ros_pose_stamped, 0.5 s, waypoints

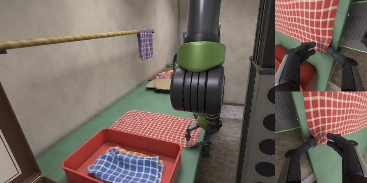R 129 -173 32, 52 -1 -85, 85 -2 52, 28, tips 0 -23 145, 12 22 146, -12 22 147. L 134 39 32, 52 -1 -85, -85 2 -52, 28, tips 0 23 145, 12 -22 147, -12 -22 146. Base. Camera 39 716 521, 44 -84 -33, -90 -43 -10
right_pose: {position: {x: 0.1294, y: -0.1734, z: 0.0323}, orientation: {x: 0.689, y: 0.672, z: 0.190, w: 0.193}}
right_gripper: {position: 0.0283}
right_thumb: {thumb_x: 0.0000, thumb_y: -0.0233, thumb_z: 0.1452}
right_index: {index_x: 0.0115, index_y: 0.0221, index_z: 0.1465}
right_middle: {middle_x: -0.0115, middle_y: 0.0222, middle_z: 0.1466}
left_pose: {position: {x: 0.1338, y: 0.0390, z: 0.0322}, orientation: {x: -0.673, y: 0.688, z: -0.196, w: 0.189}}
left_gripper: {position: 0.0281}
left_thumb: {thumb_x: 0.0000, thumb_y: 0.0230, thumb_z: 0.1452}
left_index: {index_x: 0.0115, index_y: -0.0222, index_z: 0.1465}
left_middle: {middle_x: -0.0115, middle_y: -0.0222, middle_z: 0.1462}
base: {forward: 0.0000, left: 0.0000, turn_left: 0.000}

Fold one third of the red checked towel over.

right_pose: {position: {x: 0.1109, y: -0.1756, z: 0.0498}, orientation: {x: 0.706, y: 0.689, z: 0.116, w: 0.118}}
right_gripper: {position: 0.0280}
right_thumb: {thumb_x: 0.0000, thumb_y: -0.0231, thumb_z: 0.1452}
right_index: {index_x: 0.0115, index_y: 0.0220, index_z: 0.1464}
right_middle: {middle_x: -0.0115, middle_y: 0.0221, middle_z: 0.1466}
left_pose: {position: {x: 0.1154, y: 0.0406, z: 0.0497}, orientation: {x: -0.689, y: 0.705, z: -0.120, w: 0.117}}
left_gripper: {position: 0.0279}
left_thumb: {thumb_x: 0.0000, thumb_y: 0.0229, thumb_z: 0.1453}
left_index: {index_x: 0.0115, index_y: -0.0220, index_z: 0.1465}
left_middle: {middle_x: -0.0115, middle_y: -0.0230, middle_z: 0.1468}
base: {forward: 0.0001, left: -0.0001, turn_left: 0.000}
